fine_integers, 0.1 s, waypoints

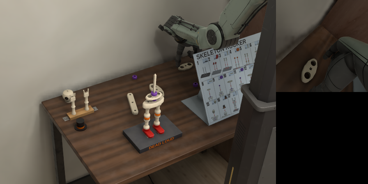R 629 -7 54, 0 0 -100, 32 -95 0, 64, tips 19 -1 149, 19 113 150, 8 52 89, -13 48 80. Base. Camera -1049 776 1216, 76 -25 -60, -28 -96 3
62868,-730,5431,-30985,-5132,71,6427,1932,-67,14859,1920,11329,15030,823,5211,8945,-1327,4845,7953,0,0,0

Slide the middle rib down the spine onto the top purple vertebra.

64306,-1156,3931,-30993,-5134,60,6411,1890,-113,14893,1916,11324,15032,824,5211,8956,-1326,4797,7902,9,-5,0
